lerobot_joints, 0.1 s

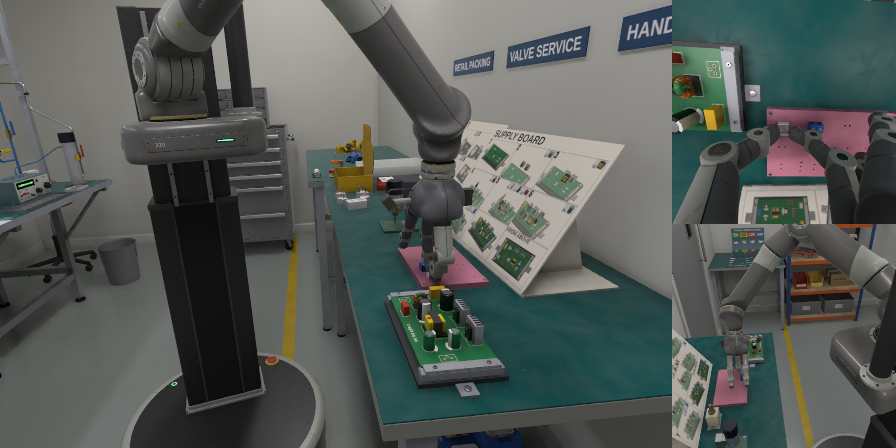R joints -27 58 31 96 -52 44 -99, 414 440 841, -3 1 -100, -97 23 3, 10, tips 0 -18 175, 30 113 167, 0 15 178, -30 112 168. Torso joints 845. Base. Camera 1007 62 1159, -91 28 -31, 31 95 -4
{"j1.pos": -27.2, "j2.pos": 57.8, "j3.pos": 30.7, "j4.pos": 96.4, "j5.pos": -52.4, "j6.pos": 44.4, "j7.pos": -98.6, "grip.pos": 6, "thumb_x.pos": 0.0, "thumb_y.pos": -17.9, "thumb_z.pos": 175.0, "index_x.pos": 30.3, "index_y.pos": 112.8, "index_z.pos": 166.7, "middle_x.pos": 0.0, "middle_y.pos": 15.3, "middle_z.pos": 177.8, "ring_x.pos": -30.3, "ring_y.pos": 111.6, "ring_z.pos": 167.7, "t1.pos": 845.1, "forward.pos": 0.0, "left.pos": 0.0, "turn_left.pos": 0.0}

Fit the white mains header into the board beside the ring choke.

{"j1.pos": -26.9, "j2.pos": 56.8, "j3.pos": 31.2, "j4.pos": 96.8, "j5.pos": -52.0, "j6.pos": 45.3, "j7.pos": -99.2, "grip.pos": 0, "thumb_x.pos": 0.0, "thumb_y.pos": -3.4, "thumb_z.pos": 169.4, "index_x.pos": 30.3, "index_y.pos": 104.7, "index_z.pos": 171.7, "middle_x.pos": 0.0, "middle_y.pos": -7.8, "middle_z.pos": 167.7, "ring_x.pos": -30.3, "ring_y.pos": 106.6, "ring_z.pos": 170.7, "t1.pos": 845.1, "forward.pos": 0.1, "left.pos": 0.0, "turn_left.pos": 0.0}
